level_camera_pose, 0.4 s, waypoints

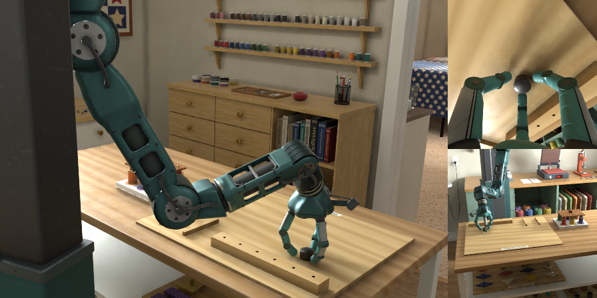R 201 536 1061, 0 100 0, -61 0 -79, 44, tips 0 -30 153, 26 15 152, -26 15 152. Base. Camera 1404, 1 27 96, 100 -2 0
R550634515500600500439500421044t500500500i500500500m500500500 B500500500

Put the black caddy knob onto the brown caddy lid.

R550635515500600500439500421031t500508500i494497500m506497500 B501500500
